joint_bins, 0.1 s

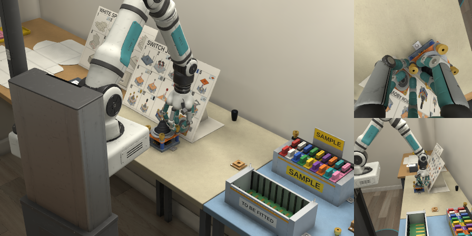R joints -3 37 115 10 32 -85, 516 44 885, -6 9 -99, 20 98 7, 37, tips 0 -27 147, 26 -9 147, 13 23 146, -16 21 147, -25 -8 147. Torso joints 746. Base. Camera -980 -1042 2034, 69 50 -52, 59 -81 0

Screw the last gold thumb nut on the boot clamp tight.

128 129 128 127 128 95 61 128 128 128 128 128 128 128 129 128 128 128 128 128 128 128 128 128 128 128
